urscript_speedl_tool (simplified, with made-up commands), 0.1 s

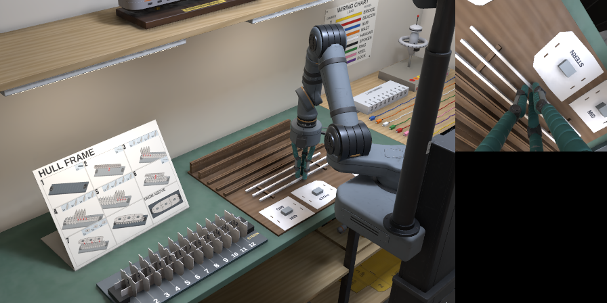R 260 1092 1622, 0 100 1, 66 1 -76, 12. Base. Camera 1125, 0 53 85, 100 -1 0

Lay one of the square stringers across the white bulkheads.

speedl(in_tool([0.000, -0.001, -0.070, 0.00, 0.00, 0.00]), a=5)
rq_move(255)
set_base([0.000, 0.000, 0.00])
